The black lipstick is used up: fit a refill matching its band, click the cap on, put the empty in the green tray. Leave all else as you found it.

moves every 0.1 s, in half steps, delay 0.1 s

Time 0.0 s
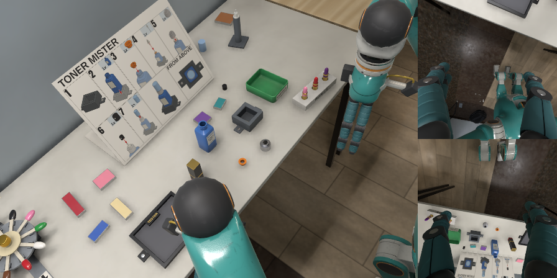C553 R554654368500600500457500410126t500425646i512574647m488574647e591626424 L484655296499600501543500590126t500575645i512426647m488426647e514632237

hold
B504501497
B514505490
B527509479
B540513470
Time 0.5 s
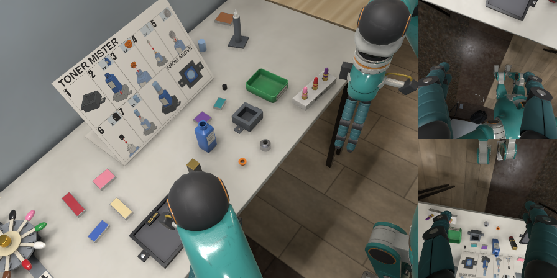C553 R553654369500600500455500411126t500425646i512574647m488574647e590626425 L481655299499600501545500590126t500575645i512426647m488426647e511632239

B550515463
B555517459
B557517457
B556517458
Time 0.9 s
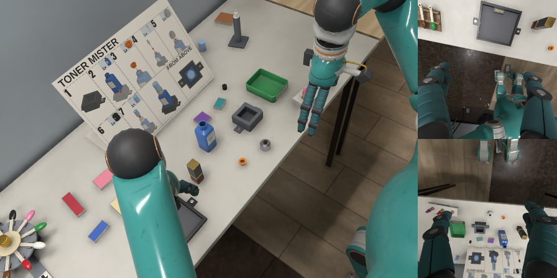C553 R537654381500600500445500417126t500425646i512574647m488574647e582626432 L457655320499600501555500584126t500575645i512426647m488426647e484632255

B551515462
B543513468
B531509476
B517505486
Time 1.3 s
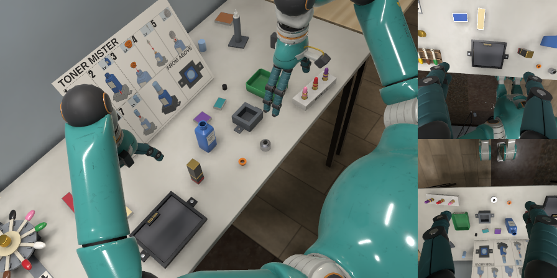C553 R523655395500600500436500423126t500425646i512574647m488574647e573626440 L437656342500600501563500577126t500575645i512426647m488426647e455632276

hold
hold
hold
hold
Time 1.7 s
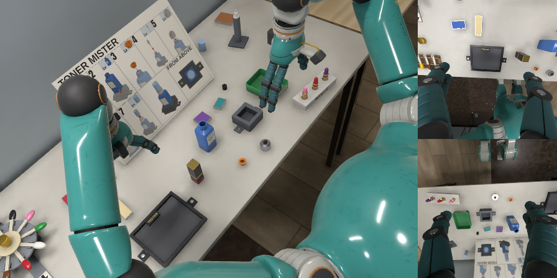C553 R523654396500600500435500424126t500425646i512574647m488574647e572626442 L436655345500600501565500576126t500575645i512426647m488426647e450632281

hold
hold
hold
R486506494500488500500t500506500i500494500m500494500 L505510504501488493500t500493500i500507500m500507500
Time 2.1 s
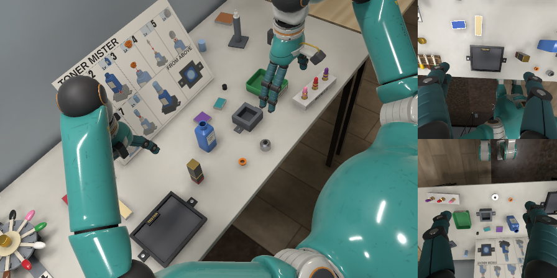C553 R522654396500600500435500424126t500425646i512574647m488574647e572626442 L436655345500600501565500576126t500575645i512426647m488426647e450632280

R471514488500478500500t500512500i500488500m500488500 L506520508501478486500t500488500i500512500m500512500e488518504
R460520485500472500500i500489500m500489500 L505526509502472483500t500488500i500512500m500512500
R457520484500468500500t500510499i500490499m500490499 L507526510501470481500t500490500i500511500m500511500
R458518482500466500500t500507500i500489500m500489500 L510526510501468481500t500493500i500511500m500511500
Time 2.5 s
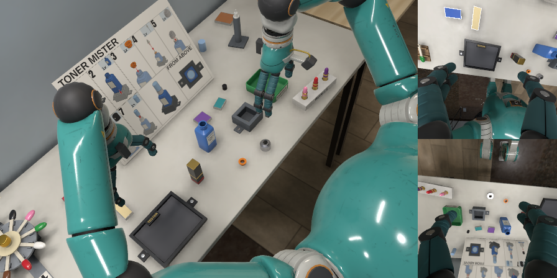C553 R516657394500600500448500414109t500436646i512562647m488562647e567628441 L437659347510600503551493586108t500563646i512438647m488438647e448635281

R458520482500468500500t500506500i500489500m500489500 L510526510501468481500t500495500i500511500m500511500
R457520482500468500500t500506500i500488500m500488500 L510528510501468481500t500495500i500511500m500511500
R457520484500468500500t500506500i500496500m500496500e463510486 L510526510503470480500t500494500i500510500m500510500
R457520484501468502500t500507500i500496500m500496500e465510485 L510526510503470480500t500493500i500504500m500504500
